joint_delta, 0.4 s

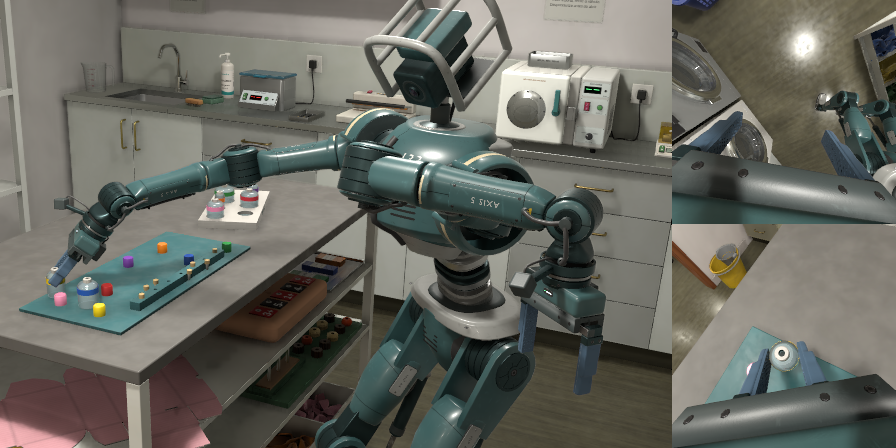R joints 77 30 -81 47 -119 48 32, 743 -317 51, 63 -8 -77, -11 -99 1, 36. L joints 109 13 79 112 70 89 53, 164 571 203, 0 0 -100, 0 -100 0, 110. Torso joints 385. Base. Camera 817 1320 706, -38 -87 -32, -92 39 4

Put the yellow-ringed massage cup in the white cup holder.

R541514485527522533502488 L500500501500501499500500 B500500500
